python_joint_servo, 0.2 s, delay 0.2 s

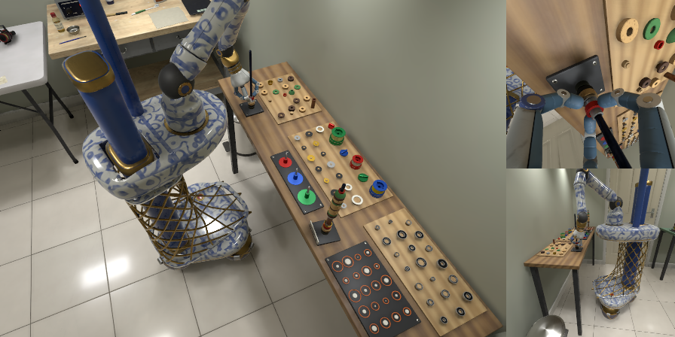R joints 1 48 33 128 -85 51 168, 407 64 835, 19 -41 -89, 38 -81 45, 25, tips 0 -20 131, 18 9 132, -19 10 132. Torso joints 587. Base. Camera -251 -774 1760, 37 46 -81, 77 -63 -1
arm.servo_j([0.014, 0.845, 0.576, 2.241, -1.478, 0.890, 2.927])
arm.gripper.move(0.025)
arm.move_thumb(0.000, -0.020, 0.131)
arm.move_index(0.018, 0.009, 0.132)
arm.move_middle(-0.019, 0.010, 0.132)
torso.move(0.587)
base.move(0.000, 0.000, 0.000)

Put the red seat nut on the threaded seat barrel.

arm.servo_j([0.020, 0.844, 0.577, 2.241, -1.478, 0.882, 2.921])
arm.gripper.move(0.046)
arm.move_thumb(0.000, -0.032, 0.136)
arm.move_index(0.028, 0.016, 0.136)
arm.move_middle(-0.029, 0.017, 0.136)
